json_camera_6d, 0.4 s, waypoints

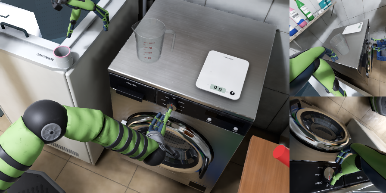R 81 66 1123, 39 -73 56, -44 39 81, 59, tips 15 4 146, 23 78 143, 6 78 143. L -212 -242 1054, -2 60 80, -93 28 -24, 118, tips 15 27 141, 23 -110 144, 6 -110 144. Camera 1712, 2 -60 -80
{"right": {"position": [0.081, 0.066, 1.123], "rotation": [0.809, 0.562, 0.171, -0.439, 0.385, 0.812], "gripper": 0.059, "thumb": [0.015, 0.004, 0.146], "index": [0.023, 0.078, 0.143], "middle": [0.006, 0.078, 0.143]}, "left": {"position": [-0.212, -0.242, 1.054], "rotation": [0.366, 0.748, -0.553, -0.930, 0.279, -0.239], "gripper": 0.118, "thumb": [0.015, 0.027, 0.141], "index": [0.023, -0.110, 0.144], "middle": [0.006, -0.110, 0.144]}}

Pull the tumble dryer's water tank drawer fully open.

{"right": {"position": [-0.035, 0.056, 1.145], "rotation": [0.899, 0.434, -0.061, -0.198, 0.527, 0.827], "gripper": 0.047, "thumb": [0.015, 0.013, 0.147], "index": [0.022, 0.070, 0.143], "middle": [0.006, 0.073, 0.143]}, "left": {"position": [-0.213, -0.242, 1.055], "rotation": [0.367, 0.749, -0.552, -0.930, 0.280, -0.238], "gripper": 0.118, "thumb": [0.015, 0.027, 0.141], "index": [0.023, -0.110, 0.144], "middle": [0.006, -0.110, 0.144]}}
